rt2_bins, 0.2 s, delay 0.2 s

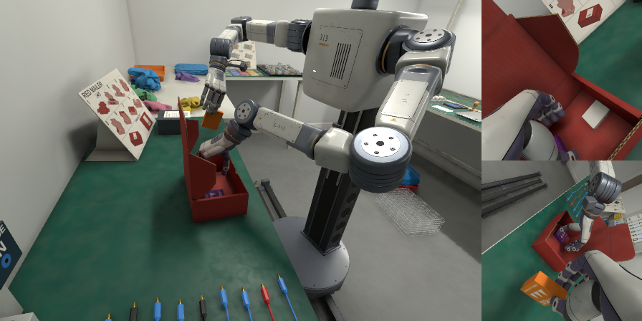R 420 -250 180, 33 -13 -94, 24 97 -5, 13, tips 16 33 124, 21 61 126, 4 61 126, -13 55 122, -28 57 109. L 514 -25 67, 0 0 -100, -88 48 0, 54, tips 15 -12 124, 21 -81 125, 4 -82 125, -13 -82 121, -27 -83 109. Base. Camera 773 556 496, -45 -73 -52, -87 49 6

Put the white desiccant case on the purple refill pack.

0 128 128 128 128 128 128 255 128 128 128 128 128 128 128 128 128 128 128 128 128 128 128 126 113 125 128 128 147 111 128 128 128 128 128 128 128 128 128 128 128 128 128 128 128 128 128 128
